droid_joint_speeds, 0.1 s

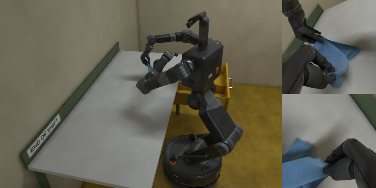R joints 89 24 -89 74 87 -70 9, 553 -80 944, -26 -19 -95, 71 63 -32, 0, tips 14 38 126, 20 54 126, 3 51 127, -13 47 122, -28 49 110. L joints 57 13 -67 122 22 -102 62, 395 -47 953, 11 -4 -99, -94 31 -12, 1, tips 15 -36 125, 20 -52 126, 4 -52 126, -13 -47 122, -28 -49 109. Torso joints 302. Base. Camera -687 1401 1932, 56 -62 -56, -76 -65 -5

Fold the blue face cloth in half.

[-0.07, 0.38, 0.34, 0.05, 0.18, 0.32, -0.12, 1.00, 0.000, 0.000, 0.000, 0.000, 0.000, 0.000, 0.000, 0.000, 0.000, 0.000, 0.000, 0.000, 0.000, 0.000, 0.000, 0.23, 0.00, 0.26, -0.18, 0.21, -0.03, -0.16, 1.00, 0.000, 0.000, 0.000, 0.000, 0.000, 0.000, 0.000, 0.000, 0.000, 0.000, 0.000, 0.000, 0.000, 0.000, 0.000, 0.000, 0.000, 0.000, 0.00]
